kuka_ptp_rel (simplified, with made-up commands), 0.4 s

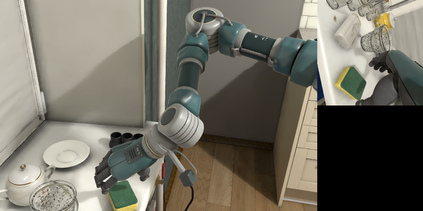R joints 107 67 -123 119 -139 76 -119, 508 -340 80, -6 -46 -89, 99 -11 -1, 80, tips 15 -1 124, 21 95 126, 4 94 125, -12 96 122, -28 96 107. Torso joints 554. Camera 745 248 650, -42 -76 -50, -88 48 1

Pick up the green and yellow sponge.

PTP_REL {A1 -3.82, A2 1.05, A3 -1.42, A4 -2.02, A5 -4.36, A6 -4.18, A7 1.16}
GRIP(69.4)
SET_thumb({thumb_x 0.0, thumb_y 10.9, thumb_z 0.0})
SET_index({index_x 0.0, index_y -3.9, index_z 0.0})
SET_middle({middle_x -0.3, middle_y -4.4, middle_z 0.0})
SET_ring({ring_x 0.0, ring_y -2.2, ring_z -0.2})
